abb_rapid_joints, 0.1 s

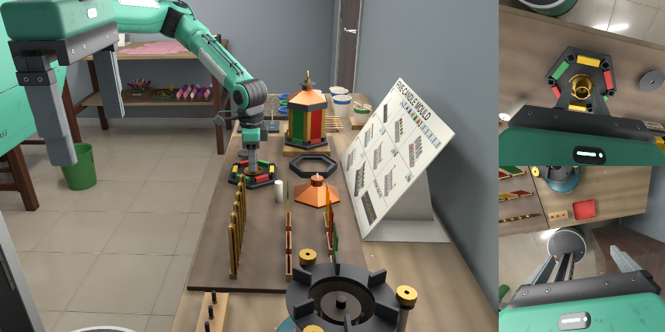R joints 124 68 -101 130 -67 97 -118, 404 -297 433, 0 0 -100, 0 -100 0, 110. L joints 75 62 -106 104 74 -63 -133, 512 371 55, 1 0 -100, -2 100 0, 36. Torso joints 734. Base. Camera 594 -660 575, -8 89 -45, 100 7 -3
T_ROB_R: MoveAbsJ [124.4,67.5,-101.5,129.7,-67.0,97.4,-117.7], vmax, fine, tool0;
T_ROB_R: g_MoveTo 110.0;
T_ROB_L: MoveAbsJ [74.7,62.1,-105.9,103.6,74.3,-62.9,-132.6], vmax, fine, tool0;
T_ROB_L: g_MoveTo 36.3;
Set_torso [734.0];
Set_base [0.0,0.0,0.0];

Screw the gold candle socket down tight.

T_ROB_R: MoveAbsJ [124.5,67.5,-101.4,129.6,-66.9,97.5,-117.7], vmax, fine, tool0;
T_ROB_L: MoveAbsJ [74.7,62.3,-105.7,103.7,74.6,-62.9,-106.3], vmax, fine, tool0;
Set_torso [732.6];
Set_base [0.0,0.1,0.0];
